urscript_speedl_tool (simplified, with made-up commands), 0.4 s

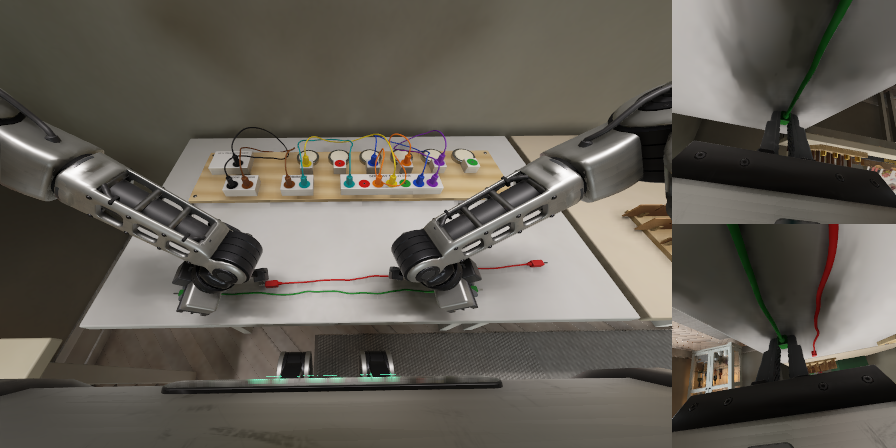R 267 445 153, 71 71 1, -1 0 100, 12. L -295 444 145, -71 70 -2, 2 0 -100, 12. Base. Head -1 55. Camera 462, 0 82 57, 100 0 0

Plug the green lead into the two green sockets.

right: speedl(in_tool([-0.143, 0.047, -0.138, 0.02, 0.13, 0.11]), a=5)
right: rq_move(255)
left: speedl(in_tool([-0.070, -0.048, -0.209, -0.01, 0.15, -0.15]), a=5)
left: rq_move(255)
set_base([0.000, 0.000, 0.000])
set_head([0.00, 0.00])
